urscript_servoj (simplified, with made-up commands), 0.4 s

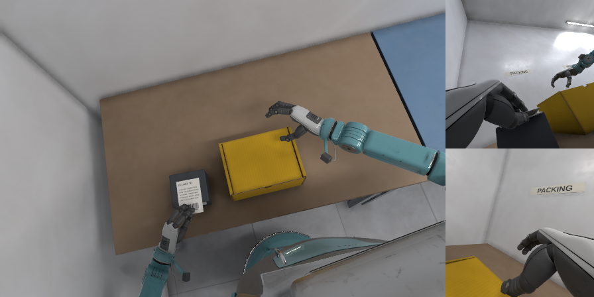R joints 34 34 -64 90 41 -3 34, 488 -19 178, 20 70 -69, 80 29 53, 70, tips 15 4 124, 21 89 125, 4 89 125. L joints -10 43 -35 60 18 74 37, 313 304 82, 63 -68 -38, -50 3 -87, 0, tips 16 -41 124, 21 -53 125, 4 -57 126. Torso joints 486. Base. Camera 131 133 1096, 34 2 -94, -22 -97 -10
right: servoj([0.5955, 0.5874, -1.1114, 1.5671, 0.7151, -0.0487, 0.6013])
right: rq_move(69)
right: set_thumb([0.015, 0.004, 0.124])
right: set_index([0.021, 0.089, 0.125])
right: set_middle([0.004, 0.089, 0.125])
left: servoj([-0.1669, 0.7452, -0.6159, 1.0389, 0.3146, 1.2904, 0.6465])
left: rq_move(255)
left: set_thumb([0.016, -0.041, 0.124])
left: set_index([0.021, -0.053, 0.125])
left: set_middle([0.004, -0.057, 0.126])
set_torso([0.486])
set_base([0.000, 0.000, 0.0000])

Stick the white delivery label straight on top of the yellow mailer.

right: servoj([0.5978, 0.5875, -1.1139, 1.5649, 0.7164, -0.0469, 0.6021])
left: servoj([-0.2964, 0.8677, -0.5410, 1.3300, 0.3889, 1.1487, 0.5955])
left: set_thumb([0.016, -0.049, 0.121])
left: set_index([0.020, -0.046, 0.122])
left: set_middle([0.004, -0.052, 0.123])
